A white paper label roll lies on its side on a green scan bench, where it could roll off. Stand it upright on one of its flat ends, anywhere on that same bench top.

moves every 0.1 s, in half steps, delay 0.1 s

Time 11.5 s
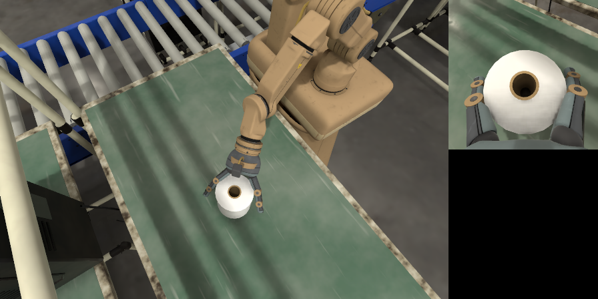C565 R502641284475563427405500533106t500431620i510568621m490570621e547570351

Rt500508503i500495503
Rt500507503m500496502
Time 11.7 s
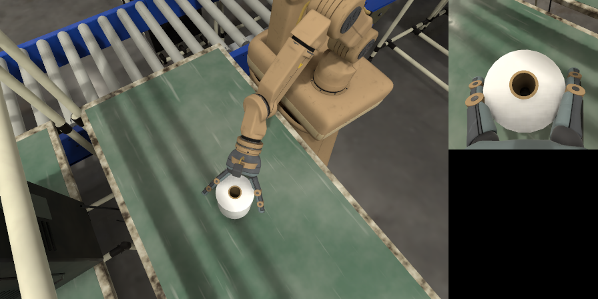C565 R502641284475564427405500533106t500432620i510571620m490571620e547570351

R499504497t500507503i500492504m500495502
R499506497503500499500t500506503i500489505m500494502
R502500504t500506503i500488505m500492502
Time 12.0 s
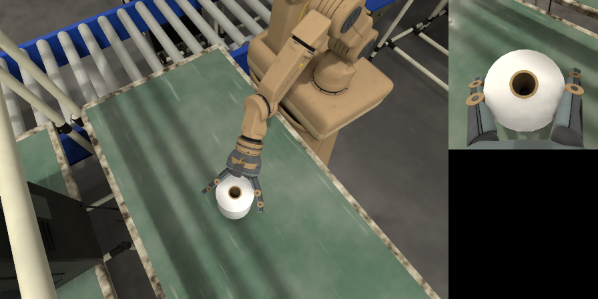C565 R502640284475564427405500533106t500435621i510572620m490568621e547570351

R506492513i500489504
R509474527m500497501
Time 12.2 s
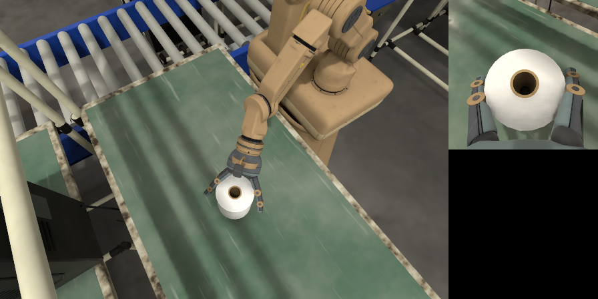C565 R503640285475565428405500533106t500438623i510564623m490562623e548568352

R516452540i500495501m500501500
R519434549t500498499i500501499
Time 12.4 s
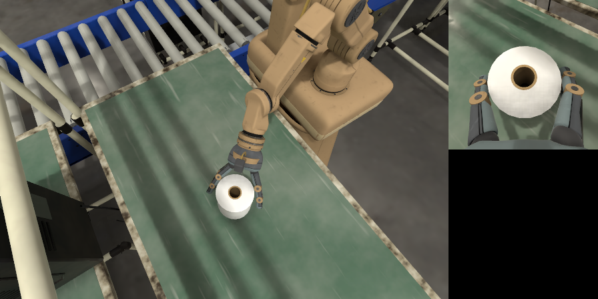C565 R504636289475564428405500533105t500440624i510559625m490561624e551564356

R522422556t500496498i500504498
R521418555500500500500m500501500
